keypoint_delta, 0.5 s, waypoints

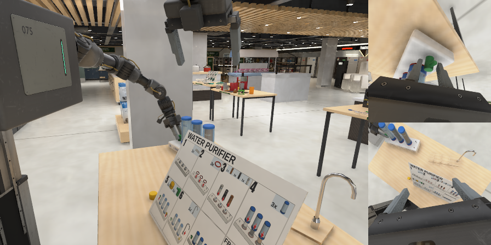R 46 -7 486, 22 86 46, 91 0 -42, 110. L -27 415 1242, 40 87 -29, 59 0 81, 36. Base. Camera 480, 0 26 97, 100 0 0

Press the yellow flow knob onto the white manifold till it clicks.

R500500500500500500500500500 L485472491505497494495503502 B500500500
